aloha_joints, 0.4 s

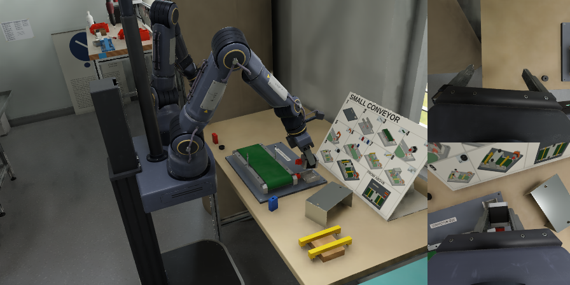R joints 13 23 4 117 -56 25 -133, 467 -295 118, 35 -7 -93, -20 -98 0, 42. L joints 111 -28 58 140 62 40 75, 308 338 176, 47 -5 -88, -9 -100 0, 110. Torso joints 577. Base. Camera -131 -1217 789, 23 85 -47, 94 -32 -11
[1.938, -0.491, 1.006, 2.438, 1.087, 0.695, 1.309, 1.00, 0.225, 0.400, 0.067, 2.041, -0.977, 0.431, -2.322, 0.38, 0.577, 0.000, 0.000, 0.000]

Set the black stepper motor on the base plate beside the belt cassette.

[1.938, -0.491, 1.006, 2.438, 1.087, 0.694, 1.307, 1.00, 0.272, 0.487, 0.147, 1.981, -0.951, 0.423, -2.524, 0.29, 0.577, 0.000, 0.000, 0.000]
